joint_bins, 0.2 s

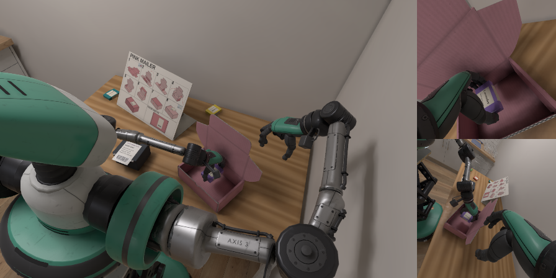R joints 14 105 -3 93 139 -84 -65, 379 -418 366, -1 1 -100, 37 93 1, 62, tips 15 8 124, 24 85 125, 6 85 125, -10 40 66, -22 39 59. L joints 65 -7 -88 81 29 -75 68, 406 -228 89, 1 0 -100, -91 41 -1, 75, tips 16 -2 124, 21 -92 125, 4 -93 125, -12 -93 121, -27 -88 109. Torso joints 357. Base. Camera -160 -376 937, 64 20 -74, 37 -93 6

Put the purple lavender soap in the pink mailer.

130 128 127 128 128 127 128 166 128 128 128 128 128 128 128 128 128 128 128 128 128 128 128 117 125 119 113 118 143 132 162 128 128 128 128 128 128 128 128 128 128 128 128 128 128 128 128 128 128 128
